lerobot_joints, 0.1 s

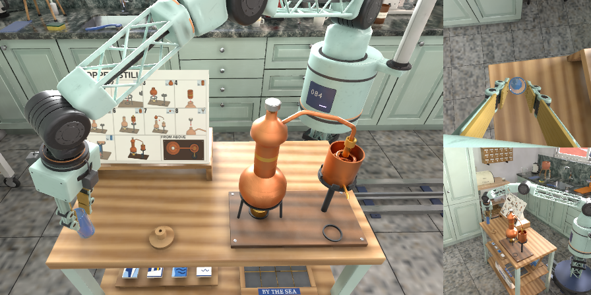R joints 2 75 39 -15 58 -117, 1162 -115 89, 14 -22 -97, -85 -53 0, 41. Torso joints 151. Base. Camera 1178 471 702, -52 -55 -65, -73 69 0
{"j1.pos": 2.1, "j2.pos": 74.8, "j3.pos": 39.3, "j4.pos": -14.7, "j5.pos": 58.1, "j6.pos": -117.5, "grip.pos": 23, "t1.pos": 151.1, "forward.pos": 0.0, "left.pos": 0.0, "turn_left.pos": 0.0}

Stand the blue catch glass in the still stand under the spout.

{"j1.pos": 2.0, "j2.pos": 74.1, "j3.pos": 39.4, "j4.pos": -14.6, "j5.pos": 58.8, "j6.pos": -117.6, "grip.pos": 18, "t1.pos": 151.1, "forward.pos": -0.1, "left.pos": 0.1, "turn_left.pos": 0.0}
